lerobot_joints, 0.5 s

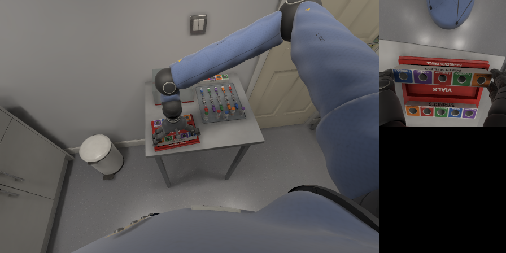R joints 85 20 -114 116 -69 -16 90, 557 -7 892, 1 0 -100, -7 100 -1, 152, tips 0 -111 163, 15 110 164, -15 110 165. Torso joints 868. Base. Head -8 57. Camera 127 -14 1669, 53 -7 -84, -14 -99 0
{"j1.pos": 84.9, "j2.pos": 20.1, "j3.pos": -114.1, "j4.pos": 115.9, "j5.pos": -69.0, "j6.pos": -16.1, "j7.pos": 90.1, "grip.pos": 100, "thumb_x.pos": 0.0, "thumb_y.pos": -111.3, "thumb_z.pos": 163.5, "index_x.pos": 15.2, "index_y.pos": 110.4, "index_z.pos": 164.5, "middle_x.pos": -15.2, "middle_y.pos": 110.4, "middle_z.pos": 164.8, "t1.pos": 867.8, "forward.pos": 0.0, "left.pos": 0.0, "turn_left.pos": 0.0, "pan.pos": -8.1, "tilt.pos": 57.3}

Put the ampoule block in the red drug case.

{"j1.pos": 84.1, "j2.pos": 19.9, "j3.pos": -114.5, "j4.pos": 116.0, "j5.pos": -68.4, "j6.pos": -18.8, "j7.pos": 90.2, "grip.pos": 100, "thumb_x.pos": 0.0, "thumb_y.pos": -99.7, "thumb_z.pos": 170.3, "index_x.pos": 15.2, "index_y.pos": 102.1, "index_z.pos": 169.3, "middle_x.pos": -15.2, "middle_y.pos": 101.1, "middle_z.pos": 170.2, "t1.pos": 867.8, "forward.pos": 0.1, "left.pos": 0.0, "turn_left.pos": 0.0, "pan.pos": -8.1, "tilt.pos": 57.1}
